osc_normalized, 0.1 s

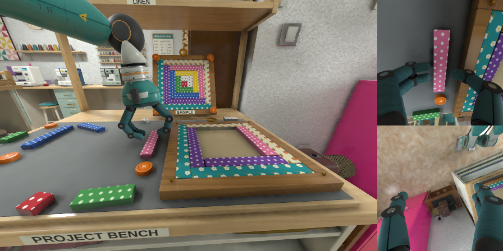R 294 -418 334, 0 0 -100, 0 100 0, 126, tips 0 -75 146, 12 74 147, -12 74 147. L 455 223 37, 4 -10 -99, 34 -93 11, 34, tips 0 26 130, 12 -25 131, -12 -25 131. Base. Head 18 22. Camera 188 28 196, 88 28 -37, 30 -95 0

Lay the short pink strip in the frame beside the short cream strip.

[0.000, 0.000, 0.000, 0.000, 0.000, 0.000, -1.00, 0.000, 0.000, 0.000, 0.000, 0.000, 0.000, 0.000, 0.000, 0.000, -0.001, 0.007, 0.000, 0.000, 0.000, 0.000, 0.45, 0.000, 0.000, 0.000, 0.000, 0.000, 0.000, 0.000, 0.000, 0.000, 0.000, 0.000, 0.000, 0.000, 0.000]
